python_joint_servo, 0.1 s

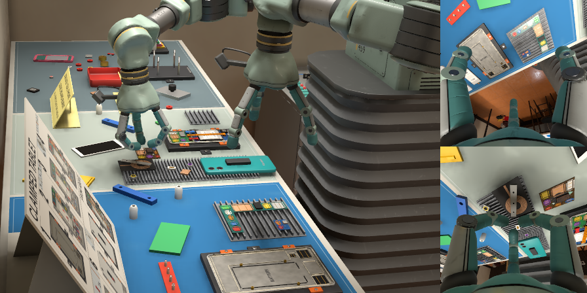R joints 87 12 -99 61 -110 98 -16, 581 -60 58, -12 6 -99, -83 -55 7, 19, tips 0 -17 133, 15 8 132, -16 9 133. L joints 113 55 -102 121 -110 109 -61, 409 263 221, 0 0 -100, 0 -100 0, 142, tips 0 82 147, 71 -41 147, -71 -41 147. Torso joints 365. Base. Camera 786 1410 696, -23 -89 -39, -97 22 6
right.servo_j([1.513, 0.206, -1.734, 1.058, -1.919, 1.706, -0.272])
right.gripper.move(0.019)
right.move_thumb(0.000, -0.017, 0.133)
right.move_index(0.015, 0.008, 0.132)
right.move_middle(-0.016, 0.009, 0.133)
left.servo_j([1.971, 0.962, -1.778, 2.110, -1.926, 1.898, -1.056])
left.gripper.move(0.142)
left.move_thumb(0.000, 0.082, 0.147)
left.move_index(0.071, -0.041, 0.147)
left.move_middle(-0.071, -0.041, 0.147)
torso.move(0.365)
base.move(0.000, 0.000, 0.000)

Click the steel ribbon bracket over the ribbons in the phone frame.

right.servo_j([1.513, 0.211, -1.734, 1.066, -1.920, 1.705, -0.267])
